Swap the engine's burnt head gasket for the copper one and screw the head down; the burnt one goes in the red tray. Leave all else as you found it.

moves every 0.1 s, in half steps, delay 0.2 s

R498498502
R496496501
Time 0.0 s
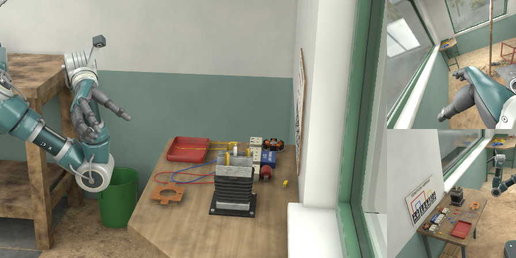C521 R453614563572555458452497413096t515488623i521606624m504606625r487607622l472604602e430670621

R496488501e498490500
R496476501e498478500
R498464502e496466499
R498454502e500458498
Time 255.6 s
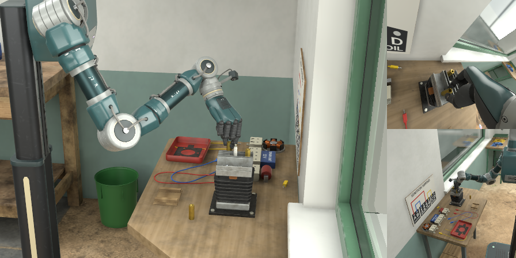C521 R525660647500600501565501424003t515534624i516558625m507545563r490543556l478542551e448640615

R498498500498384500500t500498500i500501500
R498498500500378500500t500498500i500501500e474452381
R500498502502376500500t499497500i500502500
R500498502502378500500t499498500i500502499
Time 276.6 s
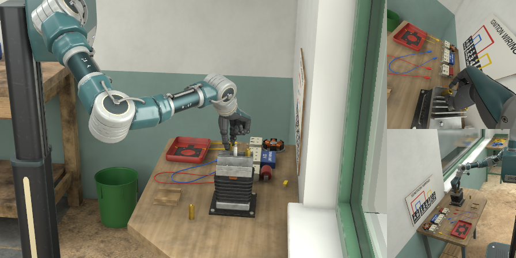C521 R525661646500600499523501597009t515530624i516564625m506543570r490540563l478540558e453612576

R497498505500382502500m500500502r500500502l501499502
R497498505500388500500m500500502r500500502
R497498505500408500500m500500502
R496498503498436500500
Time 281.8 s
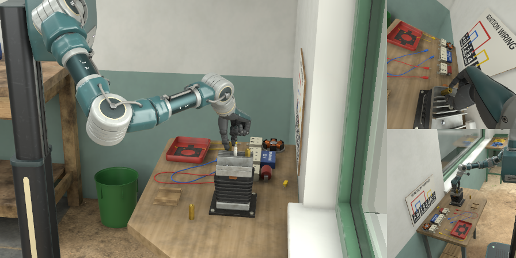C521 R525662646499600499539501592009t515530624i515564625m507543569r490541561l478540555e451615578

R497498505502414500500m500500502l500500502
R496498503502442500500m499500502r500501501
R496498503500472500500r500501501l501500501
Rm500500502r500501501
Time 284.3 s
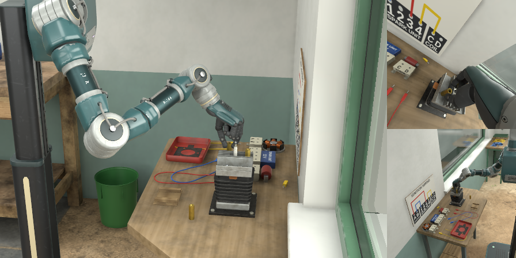C521 R525661646500600501586501449002t513534624i517557625m507544564r491541557l479541552e446637603

R497498505498558500500
Rt506517494r500502499
hold
R499498504500500502500
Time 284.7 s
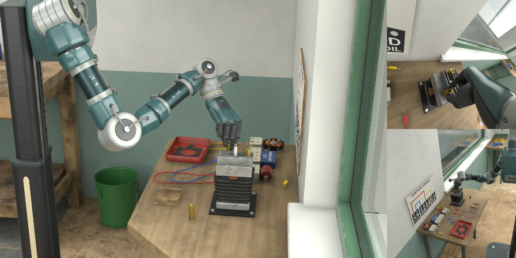C521 R524661646501600500555500417002t513535624i516558625m507545563r490542556l478542551e449640616

R499498504500498502500t504514496i502488496
R499498504500492502500t501505499i501495499
R499498504500480500500t499500500i500501500r500499500e498496476
R499498504500446500500t500499500
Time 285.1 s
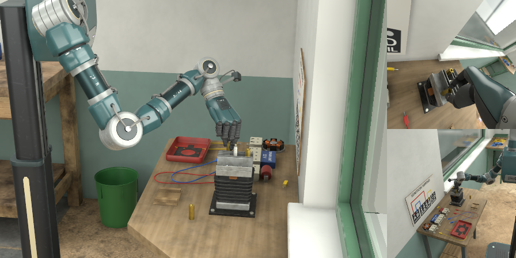C521 R524661646500600500557500418003t514534624i516559626m507545562r490543556l478542551e449639616

R500500502500406500500t500498500i500501500
R498500500500384500500t500498500i499501500e467468380
R498498500500378500500t500497499i500503499
R498498500500378500500t500497499i500503499
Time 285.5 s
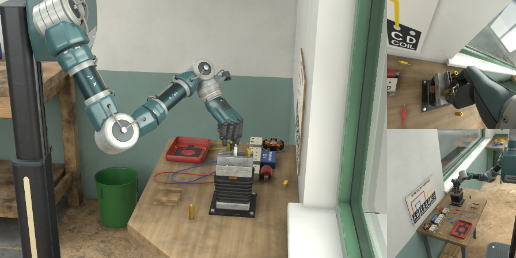C521 R525661647499600500587501451007t514532624i516561626m507545562r490542556l478542551e445636600

R498500502500378500500t500499500m500500501r500500501l500500501
R499500504502384500500m500499505r500498503l500499501
R500498502502390500500t501501501m500498507r500498506l501498505
R500498502502394500500t501500500m500497506r500499504l500499503e534434460
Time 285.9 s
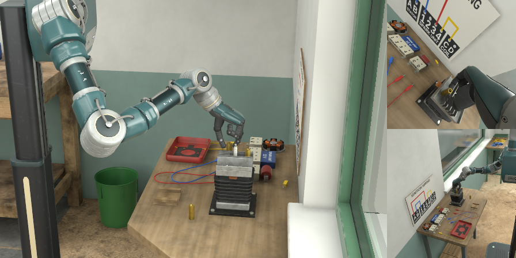C521 R524662646499600499590502543010t514529624i515564625m507545564r490542557l478541552e443624580

R498498502502396500500t501500500m500498504r500500503l500499502e549430474
R498498502502396500500m499499503r500500502l500500502e558442495
R500498500502394500500
R498500502502390502500m500500502r500500502
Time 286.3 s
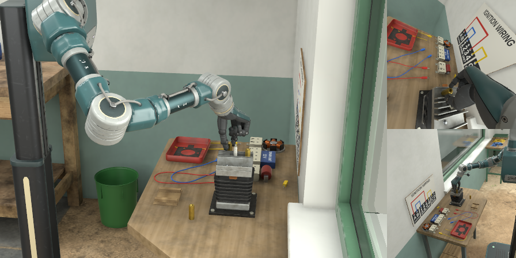C521 R525662646500600499547501588009t515530624i516564625m507542570r490540562l478540555e452611575

R499500504502386502500m500501502r500500502l500500502
R497498505500384500500r500500502
R497498505500402500500r500500502
R496498503500428500500m500501501l501500501
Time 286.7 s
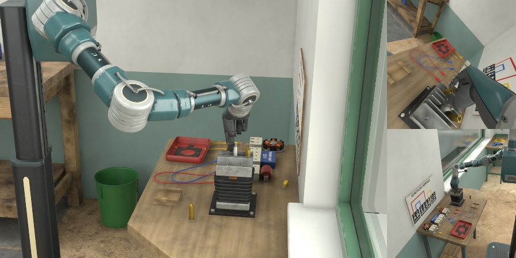C521 R525662646500600500471500596009t515530624i516564625m506542573r490540564l478540558e467608587

R496498501498460500500
R496498501498484500500
hold
hold
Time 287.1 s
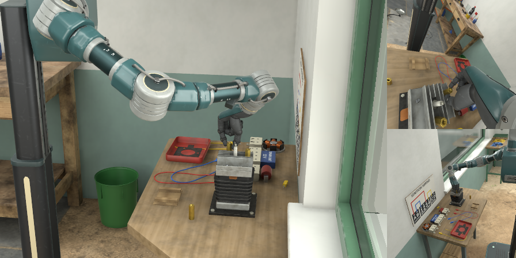C521 R525661646500600500433500574009t515530624i516564625m506543574r490540566l479540559e473606594

hold
hold
hold
hold
hold
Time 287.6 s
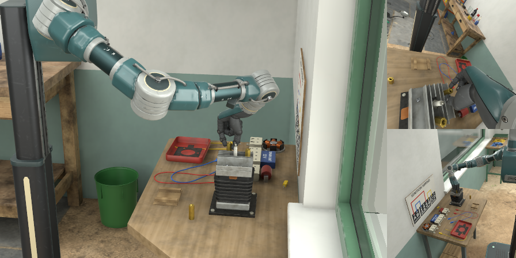C521 R525662646500600500432500574009t515530624i516564625m506543574r490540566l479540559e473606594

R499498504500502500500t500504500i500497500
R499498504500504500500
R499500504500506500500t500504500i500497500
R498500502500510500500t500504500i500496500
R498500500500528500500t500499500e486500478
R498498500500554500500t500503499i500498499
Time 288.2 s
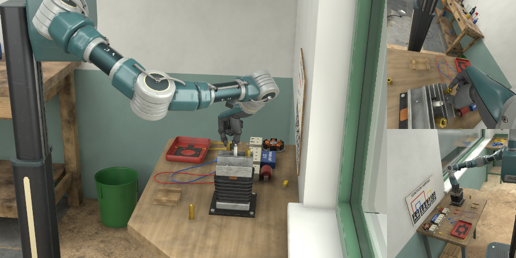C521 R525662647500600500436500577004t515533624i516561625m506543574r490540566l479540559e472607593

R496500501498586500500t501509497i501493497m500500498r500500498l500500499
R498500500500610500500t501516495i502486495m500500497r500500497l500500497
R498498500500616500500t503516495i503486495m500500497
R496498501500612500500m500500497r500500497l501500498
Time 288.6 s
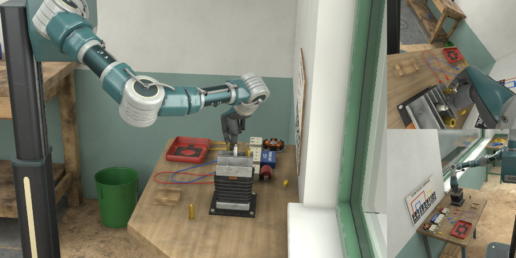C521 R525662647500600499485501599002t514535624i516559625m506544572r490540564l479540558e462609582

R495498505500608500500i503485495m500500497r500500497l501501498e431532470
R495496505502604498500t506514495m500500497l501501498e431560498
R492498503500602498500t507515495i501486495m500500497r500500497l500500498
R493498505500604498500m500500497l500500498e461554524
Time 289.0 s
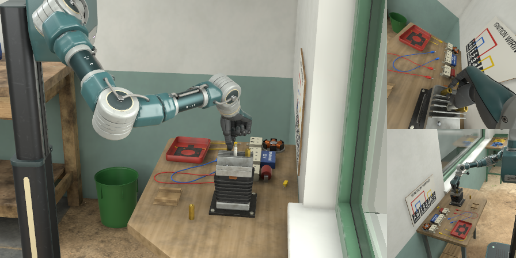C521 R525662646499600500558501581000t512536623i517558625m506544569r491540561l479540555e448616576

R495498507500606500500m500500497r500501497l500500498e474558542
R495496507500612500500
R495496507500620500500t508515495m500500497r499501498l500501498
R495498509498626498500
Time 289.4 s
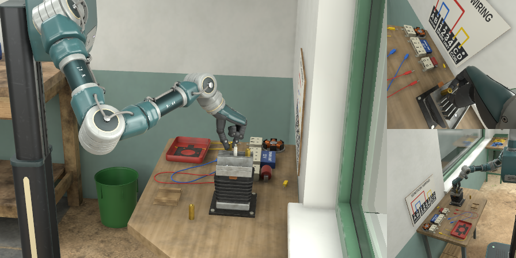C521 R525662646499600501598501520000t512536624i516558625m507544565r491541558l479540552e442627584

R497496509498626500500
R497496509498620500500t508515495i502487495m500501499r500502499
R497498509498608500500e537518610
R497496509498572500500
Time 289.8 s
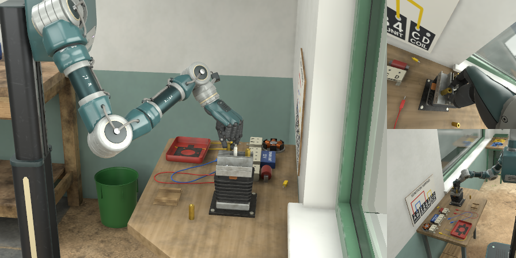C521 R524662646500600501579501438000t513536624i516558625m507544563r490542556l478541551e446638607

R499496508498532500500
hold
R501496506500500500500
R498500502500500500500
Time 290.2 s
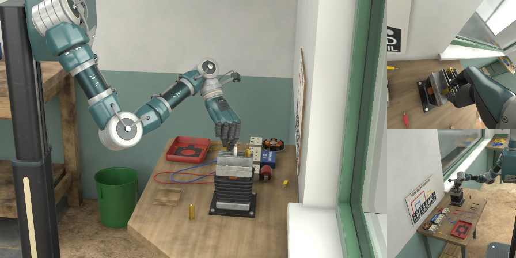C521 R524662646500600500555500416000t514537624i516558625m507545562r490543556l478541551e450639616

hold
hold
hold
R501498504500498500500t507514495i502487495
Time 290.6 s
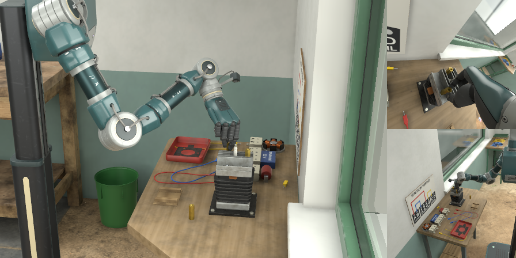C521 R524662646500600500555500416000t514536624i516558625m507545562r490543556l478541551e449639616

R501496506500492500500t503507498i501494498
R503496508500476500500t499500500i500501500
R505496507500438500500t500499500
R503496506498400500500t501499500i500501500e474478399
R500498502498378500500t502499500i500500499
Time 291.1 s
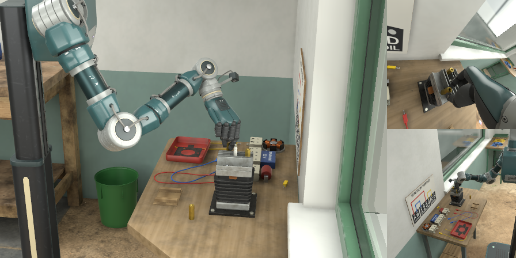C521 R524661647500600501570500429004t513534624i515561625m507545562r490543556l478541551e448639611

R498500500500372500500t501498500i500502500
R498500502500372500500t500499499
R498498502500374500500t500499499i500501500
R500498502502382500500
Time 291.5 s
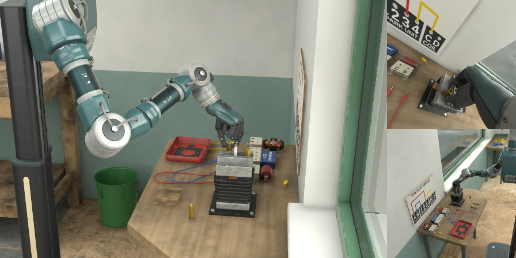C521 R525662647499600500600501497007t515532624i516562625m507545562r490543556l478541551e443630587

R502498502502390500500t500499500m500500502r500499502l500499501
R501498504502394500500t500498501m500497504r500497503l501497503e546422458
R498498502502396500500i499501501m500499507r500498506l500498505e557424477
R502498498500398500500m500500504r500500504
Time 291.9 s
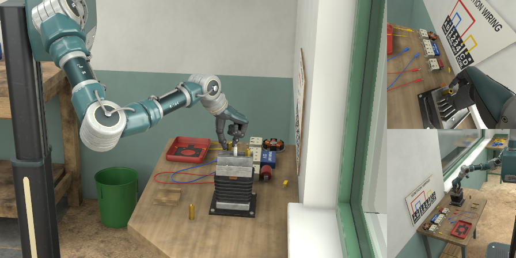C521 R525662647499600499571501571008t515531624i516563625m507545564r490542557l478541552e448616576

R500500502500394500500m500500503r500499503l500500502
R499500504502388500500m500500502r500500502l501500502
R497498505502382500500r500500502
R497498505500378500500m500500502r500501503
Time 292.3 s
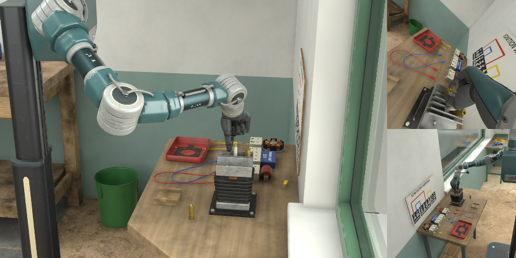C521 R525662646500600499505501600009t514530624i515564626m507543569r490540562l478539556e460609581

R497498505498386500500m499500502r500500502l500500502
R496498503498402500500m499500502r500500502
R496498501498438500500m500500502
Rm500500502l500500501
